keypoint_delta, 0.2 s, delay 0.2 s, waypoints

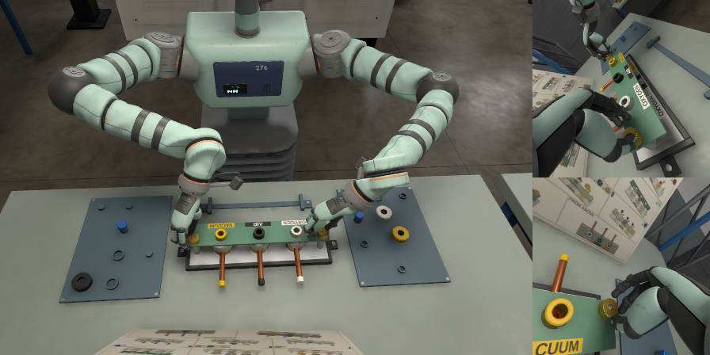R -151 691 429, 0 100 0, -51 0 -86, 13, tips 6 27 102, 23 60 106, 4 44 100. L 141 686 449, -1 100 0, 96 1 27, 21, tips 13 -27 100, 22 -60 107, 6 -61 105. Base. Camera 771, 2 75 66, 100 -2 0

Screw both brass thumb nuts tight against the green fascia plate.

R503500497509500516493501488t508491502i499506500m501518504 L503506499528500509474500493t498528503i500496500m500498500 B500501500
